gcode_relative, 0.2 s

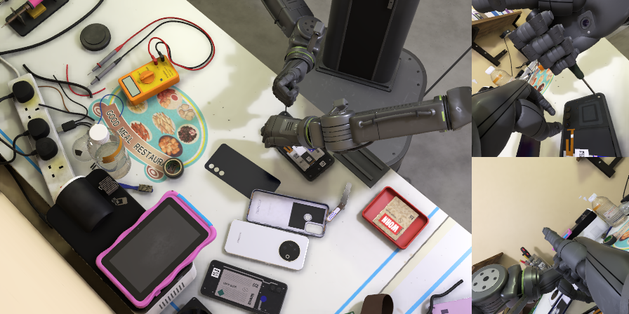R 417 -60 140, 74 66 11, 64 -75 15, 0, tips 59 78 67, 19 36 49, 5 34 43, -10 33 39, -23 30 41. L 455 -99 39, 0 -21 -98, 0 98 -21, 6, tips 12 -26 105, 13 -52 105, 5 -37 62, -8 -34 56, -18 -33 50. Base. Camera 1045 67 1380, -36 -16 -92, -34 94 -3

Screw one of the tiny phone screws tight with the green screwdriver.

T1 G91 G1 X-18.5 Y8.8 Z0.6 A-0.2 B0.0 C22.1 S0.0
T2 G91 G1 X0.0 Y0.0 Z0.0 A0.0 B0.0 C0.0 S6.0
